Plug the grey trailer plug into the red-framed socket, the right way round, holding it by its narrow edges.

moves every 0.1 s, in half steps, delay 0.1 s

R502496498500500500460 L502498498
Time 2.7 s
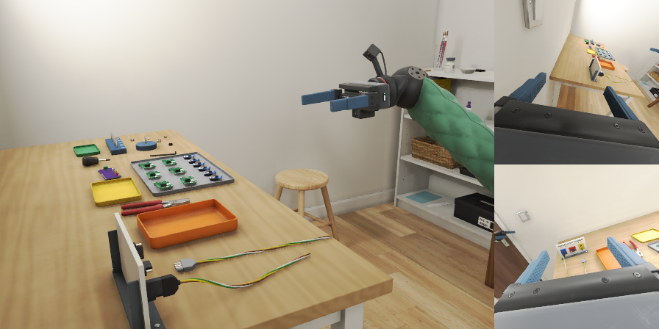C518 R529536460406507467467505594110e649595394 L452545280461521590591496540110e565603180

R493504493502500498460
R476518485503500494460
R457532476506500489460
R444544470508498485464
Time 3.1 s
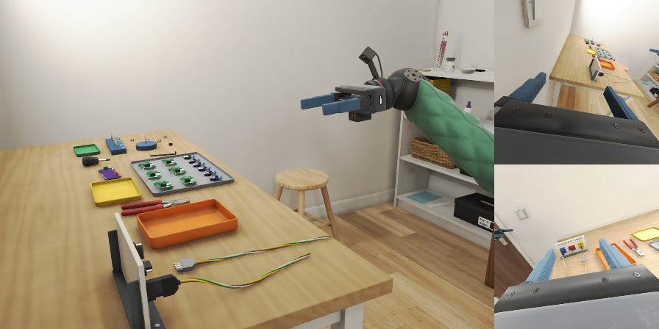C518 R525540458406511467467505594065e649595394 L452545280461522590591496540110e565603180

R434554465509498481500
R429558462509500479500
R423562461511500479500
R423562459511500479500
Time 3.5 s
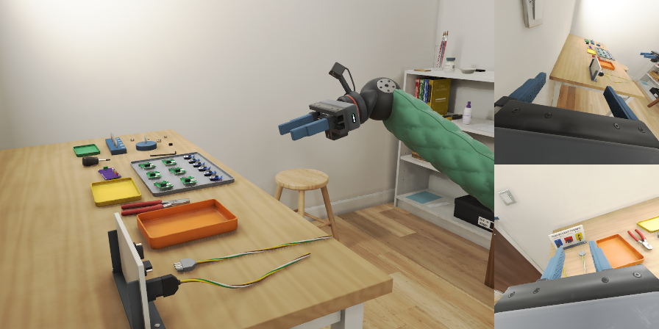C518 R509552451409526467467503594047e647593398 L452545280461522590591496540110e565603180

R425560461509500479500
R425560461509500479500e460492525
R423564461511498477500e452494524
R425562461511498477500e450492523
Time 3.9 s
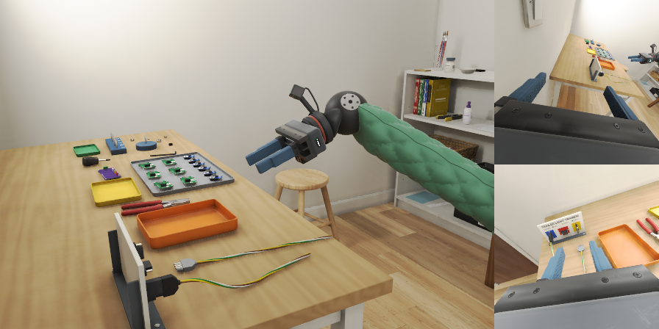C518 R493566443415542469466502594047e641592402 L452545280461522590591496540110e565603180

R427562461511500479500e451492521
R430568464508500483500
R442568470506500487500
R451566475506500489500
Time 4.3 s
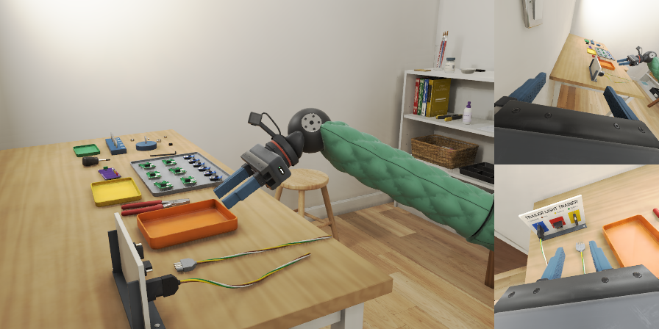C518 R479580437421554471466500594047e632591405 L452545280461522590591496540110e565603180

R464560481505500493500
R472554484503500496500
R483542490
R489532492
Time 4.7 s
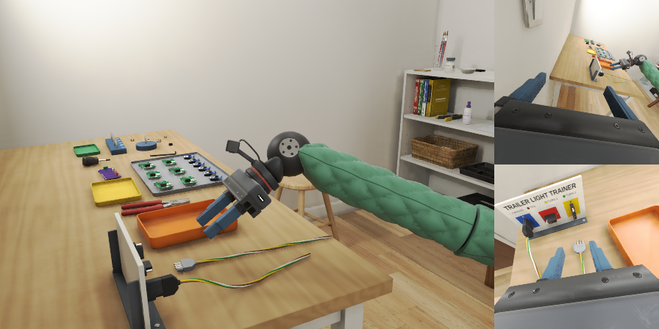C518 R472592433423557472466500594047e627593402 L452545280461522590591496540110e565603180

R496518497
hold
R500500498
R500496498
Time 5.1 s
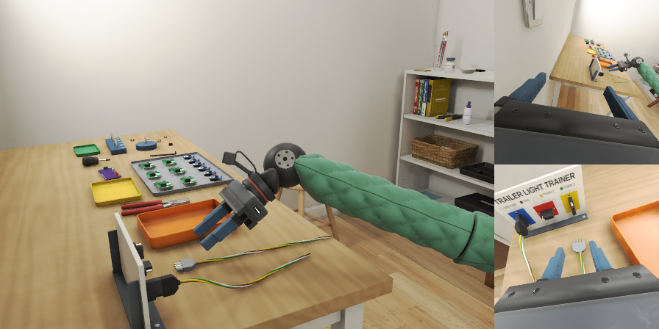C518 R471595433423557472466500594047e627594401 L452545280461522590591496540110e565603180

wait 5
R503492496
hold
hold
R502496498
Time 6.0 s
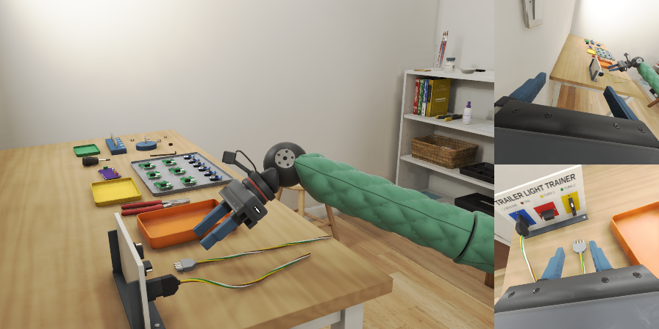C518 R471595433423557472466500594047e627594401 L452545280461522590591496540110e565603180

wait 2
R493504495
R481516491
R473526488500500498500
R471530490
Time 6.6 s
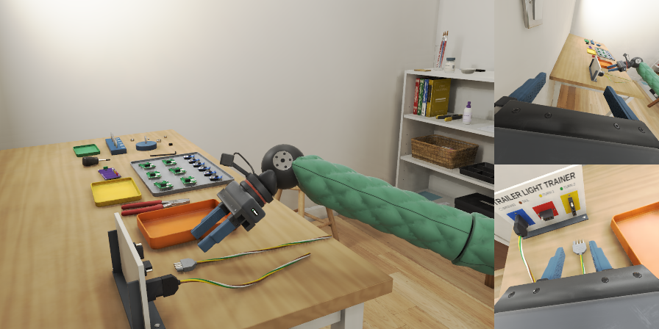C518 R469597432423557472466500594047e624594400 L452545280461522590591496540110e565603180

R477530491
R485530492
R493522495
R496514497
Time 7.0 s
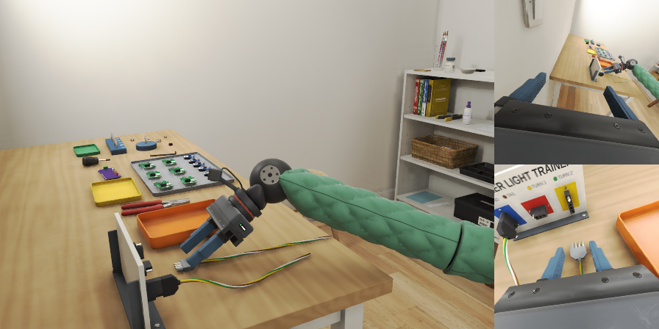C518 R464604431424558472466500594047e621595398 L452545280462522590591496540110e565603180

R500508498
hold
hold
R500496498
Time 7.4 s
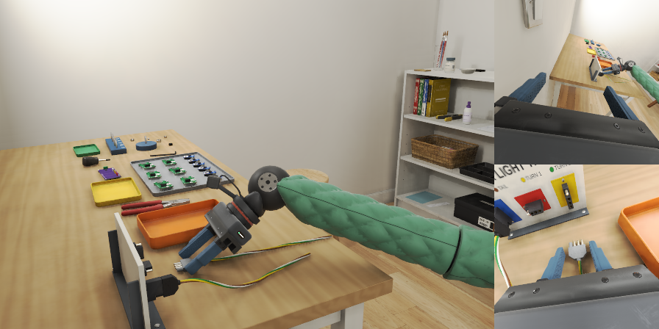C518 R464606431423558472466500594047e621596398 L452545280461522590591496540110e565603180

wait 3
R500498498502500500460
R500498498502500502460
R500500498500500502460
R498500500500500500468
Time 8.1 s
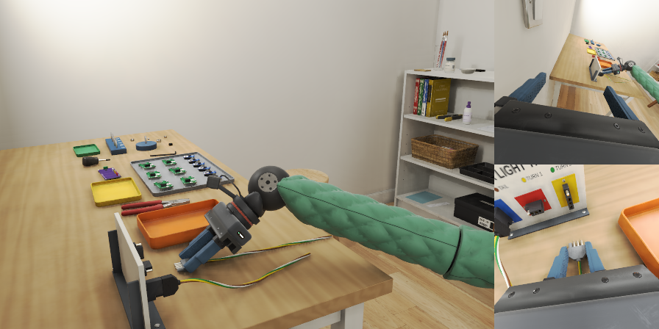C518 R464606431423557472466500594032e621596398 L452545280461522590591496540110e565603180

hold
R500498500
R500484498
R501466494
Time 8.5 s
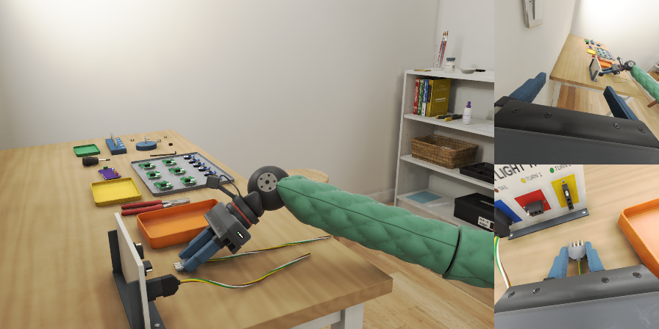C518 R463606431423558472465500594032e620595398 L452545280461522590591496540110e565603180

R499450478502498500500
R500446460500494502500
R496456443500490502500 L503496496
R495472435500488500500
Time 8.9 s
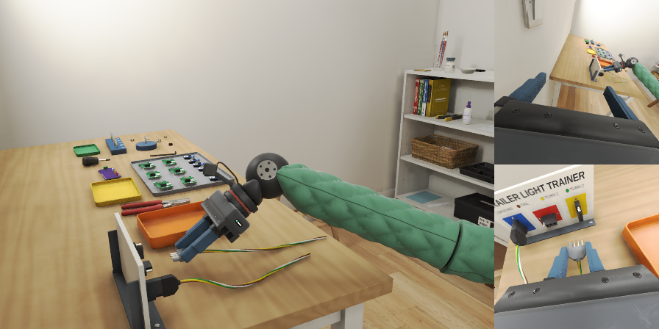C518 R463597426424557470463499593032e620595399 L452545280461522590591496540110e565603180

R491484436500488500500
R487488446498492500500
R485490466498494500500
R485494480
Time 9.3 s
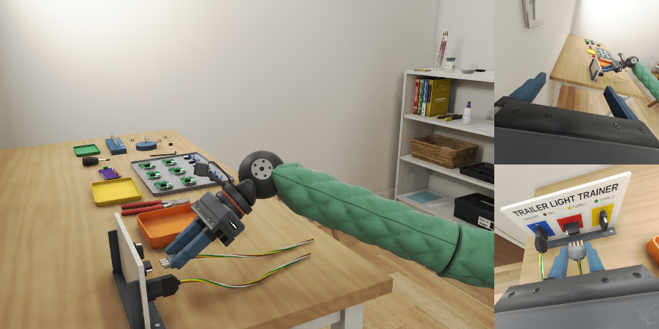C518 R460595414426557465457500590032e617596397 L452545280462522590591496540110e565603180

R489496490e483498504
R495496495e490498503
Re492498503
R501496496
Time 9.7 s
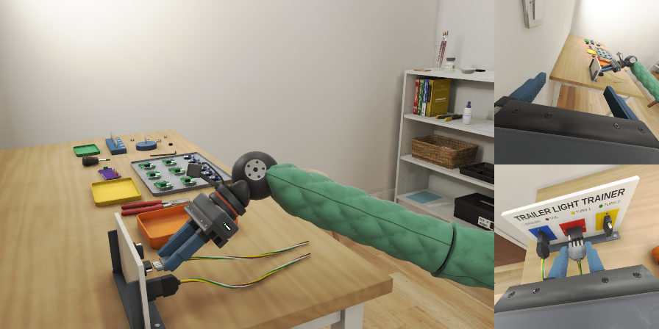C518 R458594413426557464456500590032e616595398 L452545280461522590591496540110e565603180

hold
hold
hold
R500496498502502498500
hold
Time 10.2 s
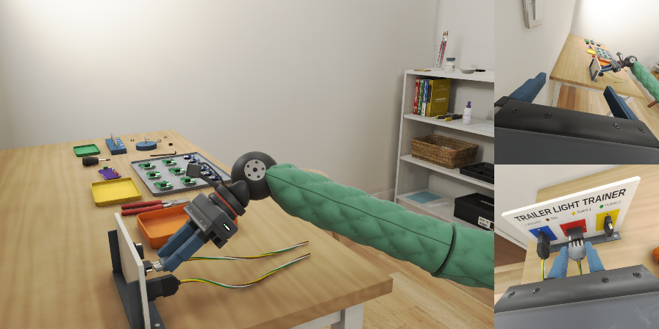C518 R458595412427558464457500590032e615595398 L452545280461522590591496540110e565603180

R499494496502502498500
R497496495
R493496493
R493496495
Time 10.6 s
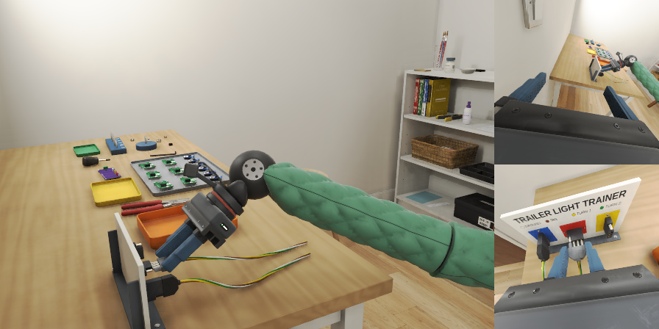C518 R457594412427559466457500590032e615595398 L452545280461522590591496540110e565603180

R491496493
R489496490
R485498490
R483498490
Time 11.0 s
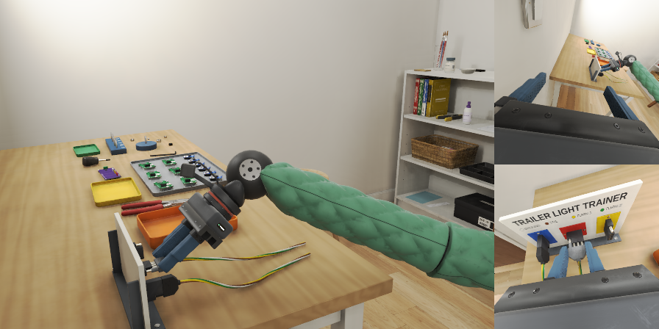C518 R456594411427559466458500591032e614595397 L452545280462522590591496540110e565603180

R485496490
R484496488 L500498498
R482498487499500504500
R480498485 L501498496
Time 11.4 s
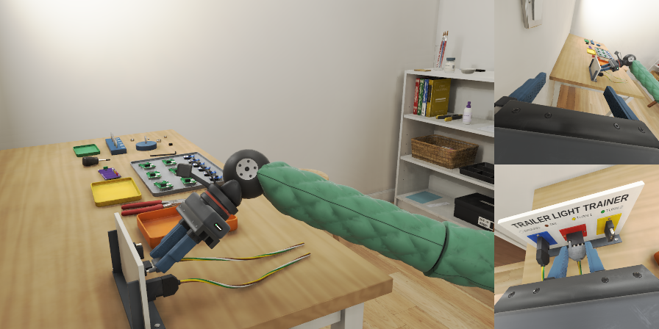C518 R455594411428560466458500591032e612595398 L452545280461522590591496540110e565603180

hold
R487500490 L502498498
R487498490
hold
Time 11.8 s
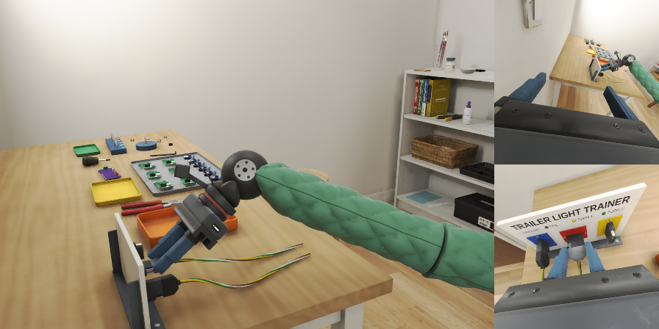C518 R454594411427560466457500590032e611595397 L452545280461522590591496540110e565603180

R493498493
R499496496
R502496498 L501498496
R506496499500500502500
hold
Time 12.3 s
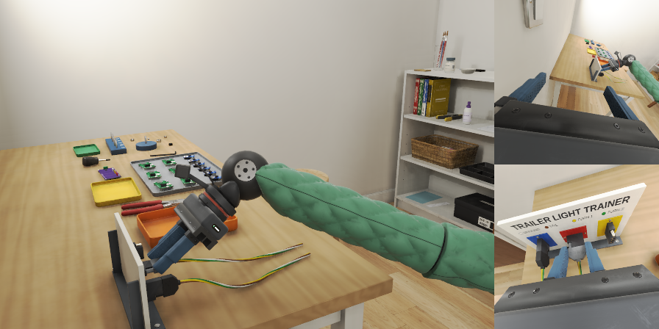C518 R454594411427559466457500590032e612595397 L452545279461522590591496540110e565603180

R506496499
R506496499500500500500
hold
R508496499500500500518
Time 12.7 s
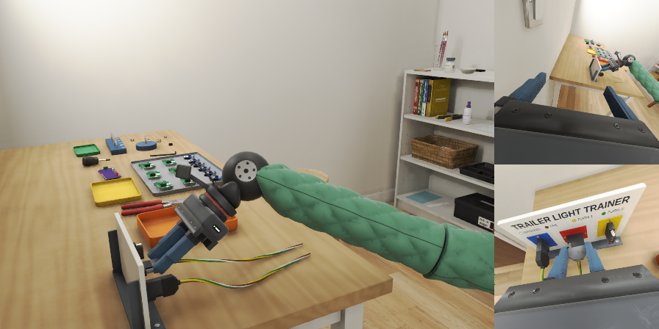C518 R454594411427559465457500590032e612596397 L452545280462522590591496540110e565603180

hold
R506496499
hold
R500494498
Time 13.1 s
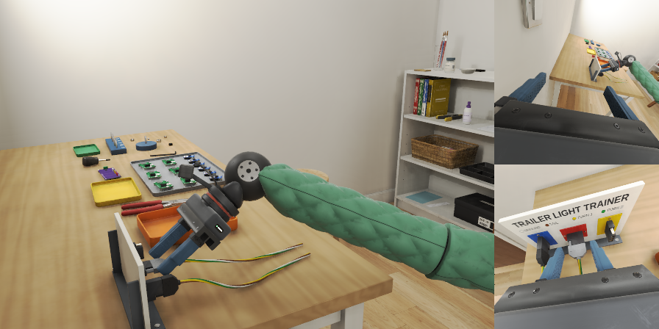C518 R455594411427558465457500590050e613596397 L452545280462522590591496540110e565603180

R512482504
R525464510
R540444518 L502496498
R548430521
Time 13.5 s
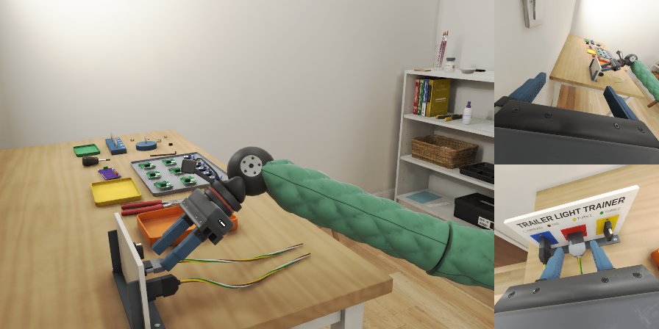C518 R458590413427559466457500590050e616594399 L452545280461522590591496540110e565603180

R544426518
R537430513
R525442510
R517456506
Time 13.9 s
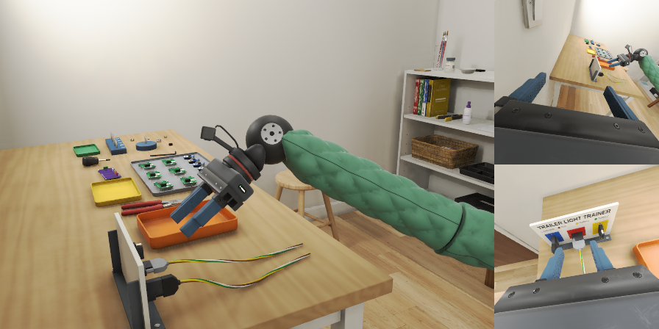C518 R467576416427559466457500591050e619592405 L452545280461522590591496540110e565603180

R510474501
hold
hold
R502496498
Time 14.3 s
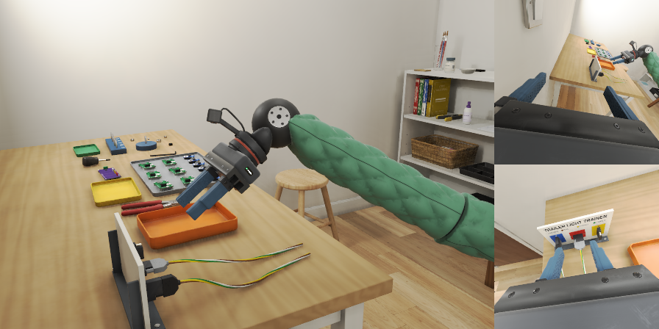C518 R468572417427559466457500590050e620591406 L452545280462522590591496540110e565603180

hold
hold
hold
hold
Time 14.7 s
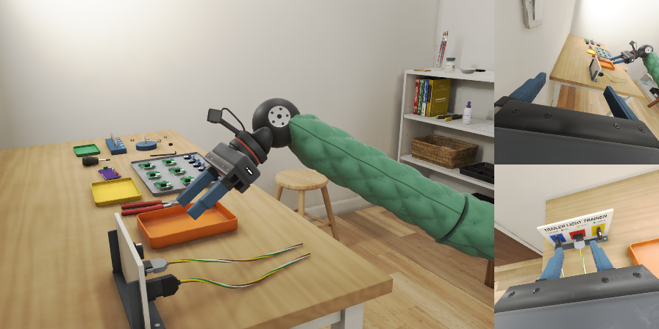C518 R468572417427559465457500590050e620591406 L452545280462522590591496540110e565603180

hold
hold
hold
hold
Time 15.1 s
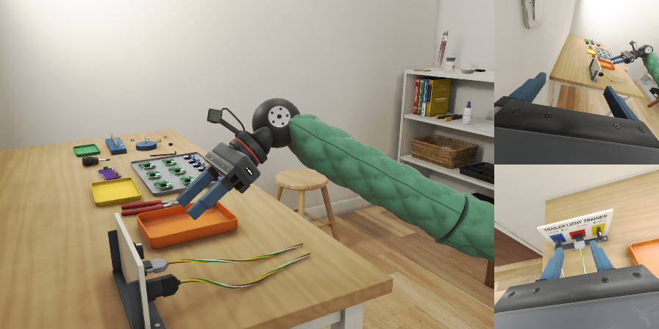C518 R468572417427559465457500590050e620591406 L452545280462522590591496540110e565603180

done
